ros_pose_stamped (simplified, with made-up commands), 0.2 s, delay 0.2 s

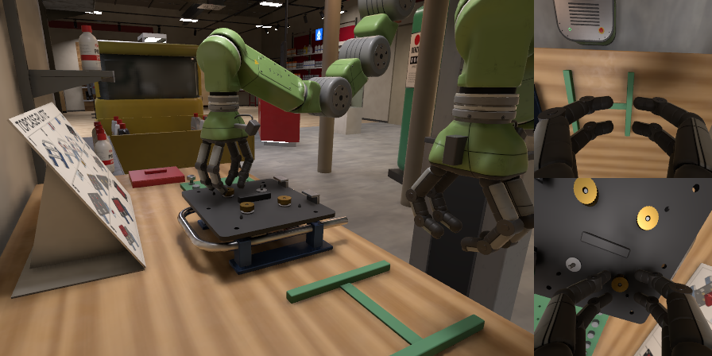R 587 -96 99, 0 0 -100, 92 39 0, 32, tips 19 -24 146, 18 24 147, -18 23 146, -18 -24 147. L 433 311 113, 0 0 -100, -1 100 0, 24, tips 18 20 131, 18 -20 131, -18 -20 131, -18 20 130. Base. Camera 818 536 302, -44 -85 -28, -89 46 0
right_pose: {position: {x: 0.5872, y: -0.0965, z: 0.0986}, orientation: {x: -0.554, y: -0.832, z: -0.002, w: 0.000}}
right_gripper: {position: 0.0323}
right_thumb: {thumb_x: 0.0185, thumb_y: -0.0240, thumb_z: 0.1464}
right_index: {index_x: 0.0184, index_y: 0.0243, index_z: 0.1467}
right_middle: {middle_x: -0.0184, middle_y: 0.0235, middle_z: 0.1465}
right_ring: {ring_x: -0.0184, ring_y: -0.0241, ring_z: 0.1467}
left_pose: {position: {x: 0.4326, y: 0.3108, z: 0.1126}, orientation: {x: -0.005, y: 1.000, z: 0.001, w: 0.000}}
left_gripper: {position: 0.0242}
left_thumb: {thumb_x: 0.0184, thumb_y: 0.0200, thumb_z: 0.1306}
left_index: {index_x: 0.0184, index_y: -0.0202, index_z: 0.1307}
left_middle: {middle_x: -0.0184, middle_y: -0.0200, middle_z: 0.1306}
left_ring: {ring_x: -0.0184, ring_y: 0.0204, ring_z: 0.1303}
base: {forward: 0.0000, left: 0.0000, turn_left: 0.000}

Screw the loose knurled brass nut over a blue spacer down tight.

right_pose: {position: {x: 0.5941, y: -0.0915, z: 0.0991}, orientation: {x: -0.105, y: -0.995, z: -0.001, w: -0.002}}
right_gripper: {position: 0.0326}
right_thumb: {thumb_x: 0.0185, thumb_y: -0.0241, thumb_z: 0.1464}
right_index: {index_x: 0.0184, index_y: 0.0239, index_z: 0.1466}
right_middle: {middle_x: -0.0184, middle_y: 0.0241, middle_z: 0.1462}
right_ring: {ring_x: -0.0184, ring_y: -0.0244, ring_z: 0.1467}
left_pose: {position: {x: 0.4327, y: 0.3106, z: 0.1126}, orientation: {x: -0.005, y: 1.000, z: 0.001, w: 0.000}}
left_gripper: {position: 0.0243}
left_thumb: {thumb_x: 0.0184, thumb_y: 0.0208, thumb_z: 0.1301}
left_index: {index_x: 0.0184, index_y: -0.0204, index_z: 0.1309}
left_middle: {middle_x: -0.0184, middle_y: -0.0207, middle_z: 0.1305}
left_ring: {ring_x: -0.0184, ring_y: 0.0210, ring_z: 0.1304}
base: {forward: -0.0001, left: -0.0001, turn_left: 0.000}
